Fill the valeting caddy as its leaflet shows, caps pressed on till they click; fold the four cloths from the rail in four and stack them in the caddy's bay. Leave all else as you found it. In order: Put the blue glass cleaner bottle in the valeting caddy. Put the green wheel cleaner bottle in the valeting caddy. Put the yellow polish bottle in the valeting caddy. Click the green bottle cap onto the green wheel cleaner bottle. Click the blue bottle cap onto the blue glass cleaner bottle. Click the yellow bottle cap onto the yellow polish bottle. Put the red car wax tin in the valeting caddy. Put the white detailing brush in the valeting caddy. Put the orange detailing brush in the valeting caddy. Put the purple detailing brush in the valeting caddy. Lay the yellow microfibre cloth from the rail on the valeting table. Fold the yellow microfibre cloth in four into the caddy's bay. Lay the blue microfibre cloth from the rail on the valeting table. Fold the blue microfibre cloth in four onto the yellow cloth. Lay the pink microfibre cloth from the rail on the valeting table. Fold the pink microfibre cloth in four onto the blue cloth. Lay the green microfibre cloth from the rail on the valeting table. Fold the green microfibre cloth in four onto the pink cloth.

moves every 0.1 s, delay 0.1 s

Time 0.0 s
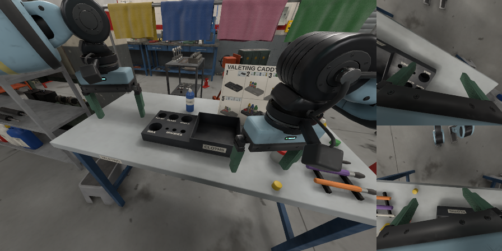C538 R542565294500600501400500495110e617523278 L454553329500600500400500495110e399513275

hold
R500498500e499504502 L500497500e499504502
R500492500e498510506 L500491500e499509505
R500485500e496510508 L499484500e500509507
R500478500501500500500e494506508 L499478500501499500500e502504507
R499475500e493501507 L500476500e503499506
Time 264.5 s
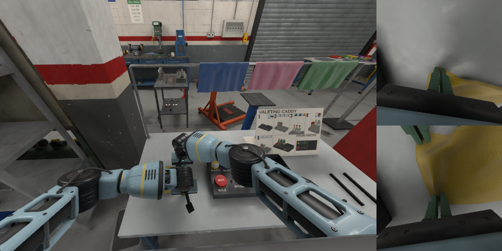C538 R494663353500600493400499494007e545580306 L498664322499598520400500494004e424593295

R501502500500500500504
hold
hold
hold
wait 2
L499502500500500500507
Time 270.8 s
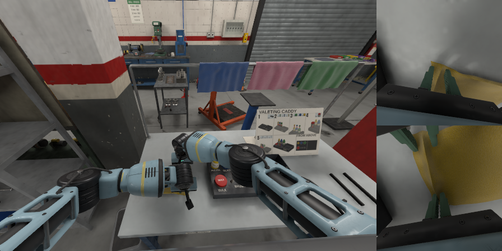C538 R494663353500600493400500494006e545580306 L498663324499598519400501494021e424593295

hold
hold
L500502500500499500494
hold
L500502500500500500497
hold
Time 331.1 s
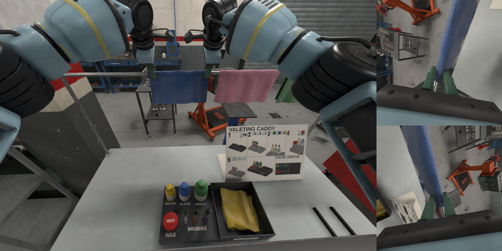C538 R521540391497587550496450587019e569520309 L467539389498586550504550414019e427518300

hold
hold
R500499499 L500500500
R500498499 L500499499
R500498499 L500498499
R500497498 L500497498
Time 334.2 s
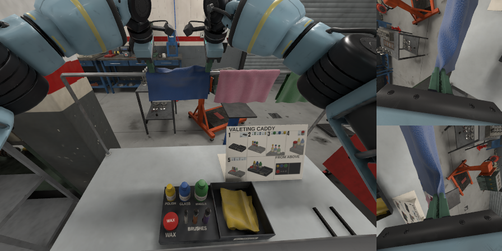C538 R521535389497587550496450587003e570518308 L467535386497587550505550413003e427515299

R500502501500500500508
hold
hold
hold
hold
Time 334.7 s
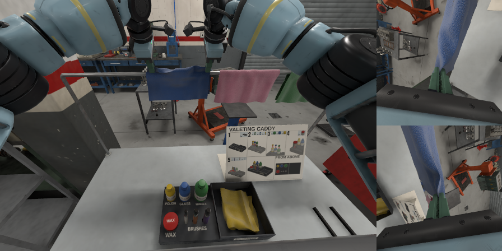C538 R521535389497587550496450587003e570518308 L467535386497587550505550413003e427515299

hold
hold
hold
hold
hold
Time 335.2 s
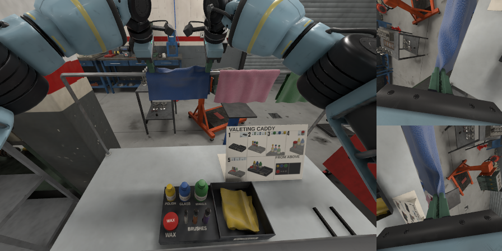C538 R521535389497587550496450587003e570518308 L467535386497587550505550413003e427515299

hold
hold
hold
hold
hold
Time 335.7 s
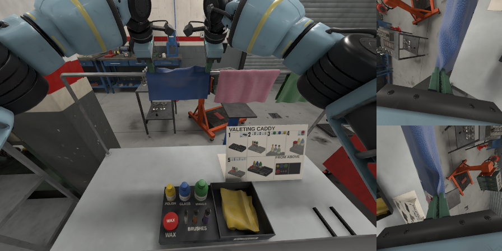C538 R521535389497587550496450587003e570518308 L467535386497587550505550413003e427515299

R500500500500500500504 L500500501501500501504
R500499500 L500498500
R500496500501500500500 L500495499501500500500
R500491498503500500500 L500490498502500500500e497493495
R501486497504500500500 L500486497504500500500
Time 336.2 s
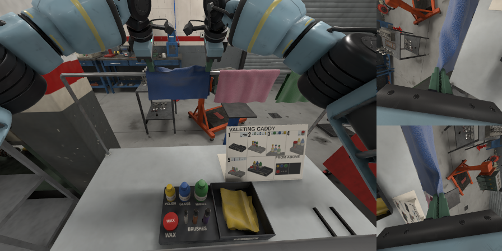C538 R521534388497586551496449586003e570517307 L467533386497586551505551414003e426515299

R501483495504500500500 L500482496505500500500
R501481495505500500500 L499481495505500500500
R501481495505500500500 L499482495505500500500
R501483494505500501500 L499483494505500500500
R501484492505500501500 L500484492505500500500
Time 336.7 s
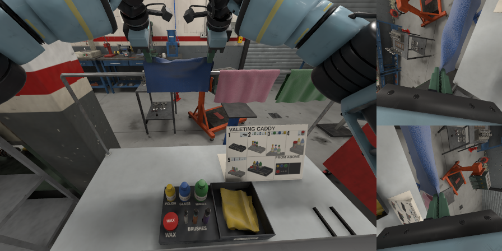C538 R522525386497581558497442581003e573513305 L467524383497581559504559419003e423510296

R501485490504500500500 L500484489504500500500
R501487487503500500500 L500485487503500501500
R501487485502500500500 L500487486502500501500
R501488484502499500500 L501488485502500500500e490492491
R501490483502500500500 L501489483502500500500e489490489
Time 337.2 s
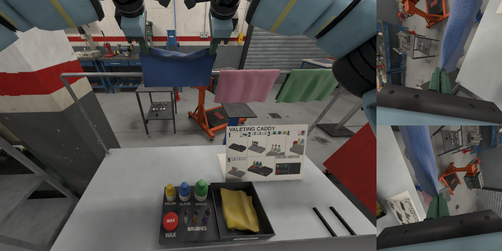C538 R522517379497577563497437577003e578510303 L467516376496577563504564423003e419507293

R501491482502500500500 L501490482502500500500
R501490482502500500500 L501490482502500500500
R501492484 L501492484502500500500
R500493487501500500500 L501492487502500500500
R500495491 L501494491
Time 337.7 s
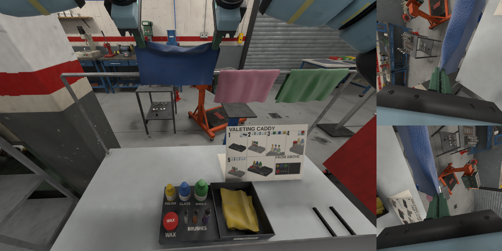C538 R523512370497575566497434575003e584507300 L467511367496575566504567425003e413503288

R501497495501500500500 L500497494
hold
hold
R500500500
hold
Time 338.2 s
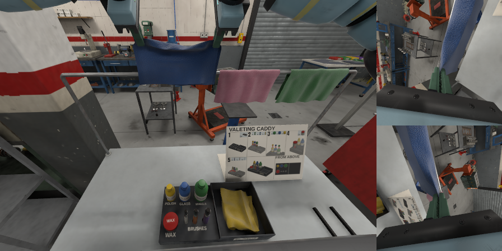C538 R523511368496574567497433574003e585506299 L467510365496574567504567426003e412502287

hold
hold
hold
hold
hold
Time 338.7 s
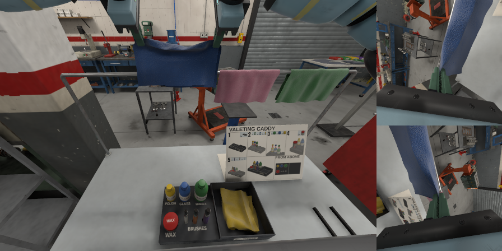C538 R523511368496574567497433574003e585506299 L467510365496574567504567426003e412502287

B499502500
L500500500501500500500 B497506500
B494511500
B490517500
B487521500
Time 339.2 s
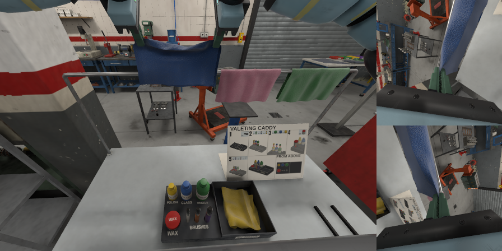C538 R523511368496575566497433575003e585506299 L467510365496574567504567426003e412502287

B485525501
B483528501
B481531500
B480534500
B479536501
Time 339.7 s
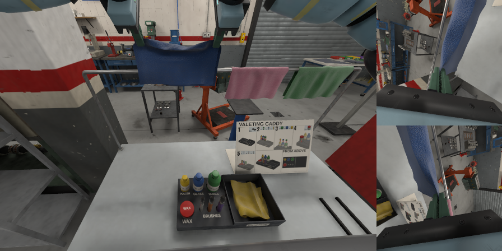C538 R523511368496575567497433575003e586506300 L467510365496574567504567426003e413502288

B478537501
R499500500 B477537501
B477537500
B478536500
B479535500
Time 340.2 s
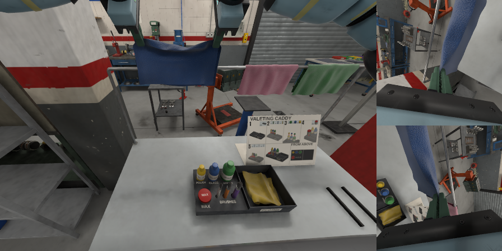C538 R523511368497574567497433574003e587506301 L467510365496574567504567426003e414502288

B480533501
B482530501
B484527501
B486523500
B489518500
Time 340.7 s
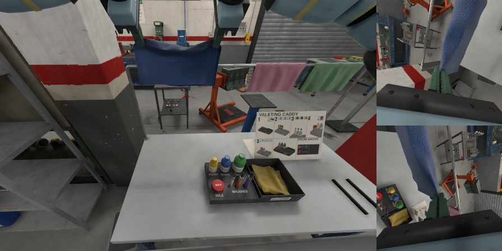C538 R523511368497574567497433574003e586506300 L467510365496574567504567426003e413502288

B492513500
B494509500
hold
hold
hold
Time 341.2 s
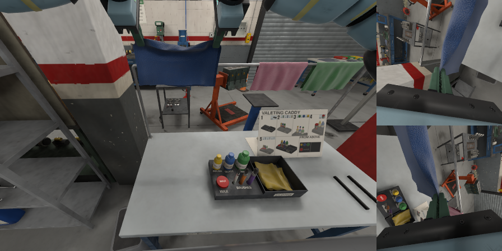C538 R523511368497574567497433574003e585506299 L467510365496574567504567426003e412502287

hold
hold
hold
hold
hold
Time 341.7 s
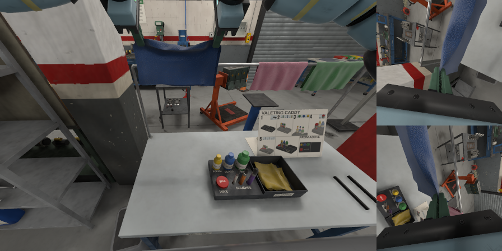C538 R523511368497574567497433574003e585506299 L467510365496574567504567426003e412502287

hold
hold
hold
hold
hold
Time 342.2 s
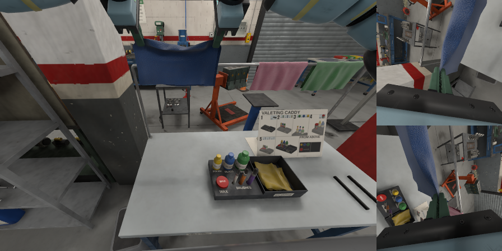C538 R523511368496575567497433574003e585506299 L467510365496574567504567426003e412502287

hold
hold
hold
hold
hold
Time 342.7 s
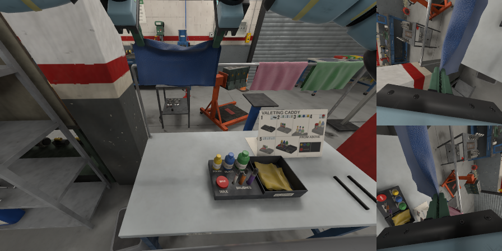C538 R523511368496575567497433574003e585506299 L467510365496574567504567426003e412502287

hold
hold
R499505500 L499504500
R497511500 L497511500
R495522501 L494522501
R493531502 L492531502
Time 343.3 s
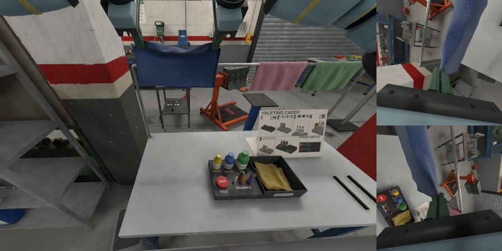C538 R522513368497575567497433574003e585507300 L467512365496574567504567426003e410503287

R491539502 L490539503
R490544502499500500500 L489544502e480518501
R489546502 L489546502499500500500e480519500
R489546501 L488546502e482520501
R489547501 L489547502e483521501
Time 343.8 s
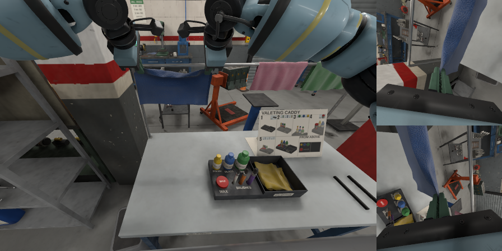C538 R518534369497575566497434575003e587516304 L461533366496574567504567426003e401512288

R490546502 L489546502e484521500
R490545502499500500500 L488546502499501500500e485521500
R489546501 L488547502e486522500
R489547501 L489547502e488522500
R489545502 L489545502e489521500
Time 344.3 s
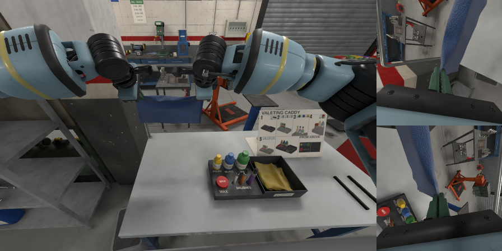C538 R512559370497576565497435576003e586527308 L455559367497576565503565424003e392524289

R490546502 L488546502e490521500
R490548502 L488548502499500500500e491523500
R489544502500499500500 L489544502e493521499
R490546502 L489546502e494522499
R490548501499500500500 L488547502e494523500
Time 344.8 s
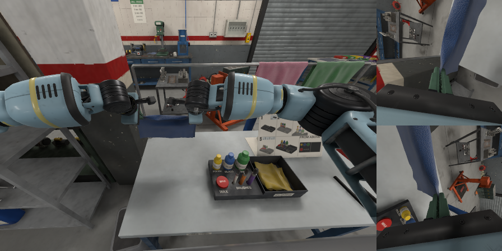C538 R506584371497576565497435576003e581539312 L449583369497576565504565424003e387535288

R490546501 L488546502499500500500e495522500
R491542500 L490543500e496524499
R493536500 L492537499e495529497
R496536496 L494537497e495535496
R497538494 L495539494e496539495
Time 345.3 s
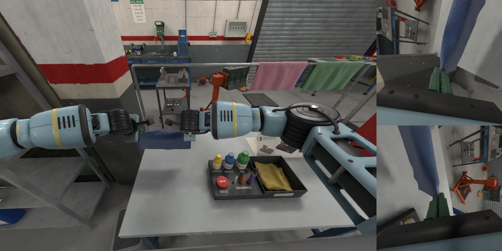C538 R501607372497576564497435576003e575551314 L444607369497577564504564423003e385548288

R499534493 L497534493e496537492
R500533491 L498532491e498535491
R501531489 L499530490e499532491
R501527488 L499527488e499528491
R501524486 L500525486e498525489
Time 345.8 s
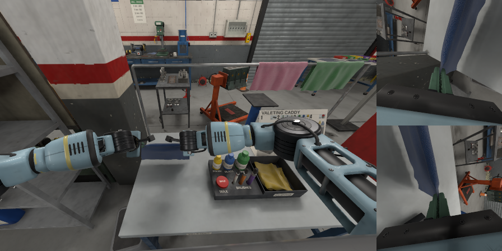C538 R500626368497576564497435576003e574562313 L443626365498577564504564423003e383568284

R501523483 L500523483e498524488
R501520481 L500520481e497523487
R502520480 L500520480500500501500e497523486
R502518481 L500518481e498521485
R502518480 L500518481e498520484
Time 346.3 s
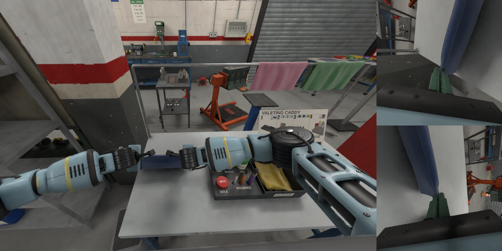C538 R501638358497576564497435576003e574569312 L443638356498577564503564423003e382581277

R501519480 L500519480e499521483
R501520479 L500520480e499521483
R501518480 L500518481e500520482
R502518480 L500518481e500519482
R501516481 L500516481e500518481
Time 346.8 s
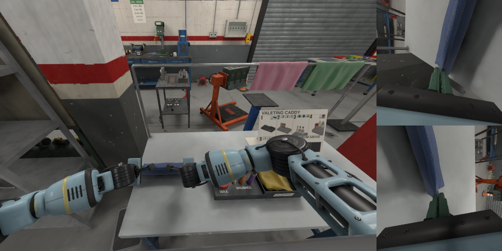C538 R501648348497576564497436576003e574576310 L444648345498577564503564423003e381592268

R501516481 L500516480500499501500e501518481
R501514481 L500514480e501517480
R502513480 L500513480e501515480
R502512481 L500512481e501514479
R502510482 L500510482e501513480
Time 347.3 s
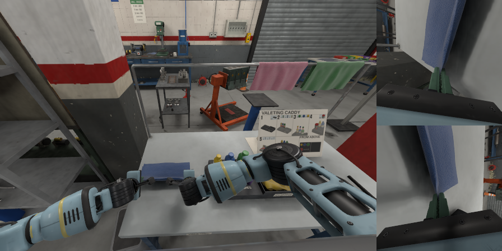C538 R502656337497576564497436576003e573582308 L444656335498577564503564423003e381601257

R502507482 L500507482e502513480
R502505483 L500505483e501511480
R501502485 L500502485e501508483
R501501488 L500501488e501506487
R501501491 L500501492e501505490
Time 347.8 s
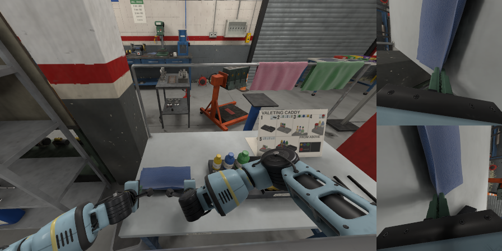C538 R502659328497576565497435576003e573586306 L444659326498577564504564423003e382607247

R501500495 L500500495e502504493
Le501503496
hold
hold
R500499501 L499499501
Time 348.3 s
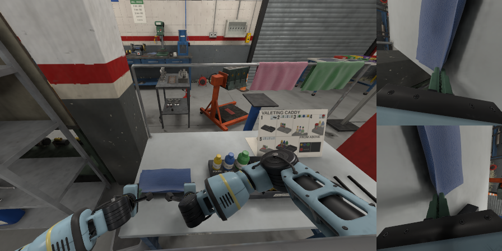C538 R502660325497576564497436576003e573586305 L445660323498577564504564423003e382608243

hold
R500500500499500499517 L499500501500500501517
hold
R499499501500500500500
hold
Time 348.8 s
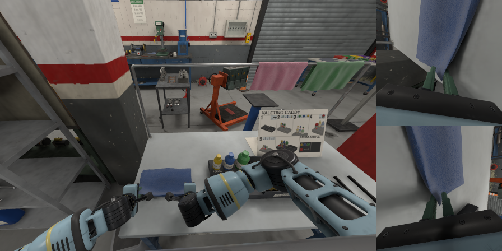C538 R503660325497577564496436577020e573586306 L444659323497577564503564423020e382608244

hold
R500500500
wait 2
R500499498 L500499498
R500498495 L500498495e501503492
R500495491 L500495491e502506486
R501493488500500500503 L501493488500500500503e502506485
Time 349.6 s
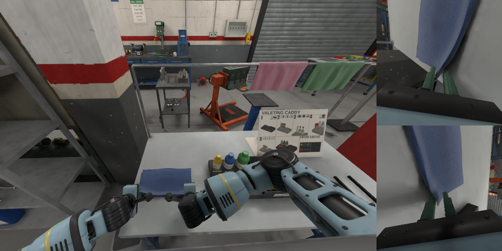C538 R502659324497577564497436577020e573586306 L444659322497577564503564423020e382609242

R501492489499499498500 L502492487498501502500e501503491
R501491493497497496500 L503492488496501504500e501501500
R501491501493495493500 L505493492493503507500
R503493508491494490504 L506494496490505510504
R503492511490493488500 L507492498489505511500
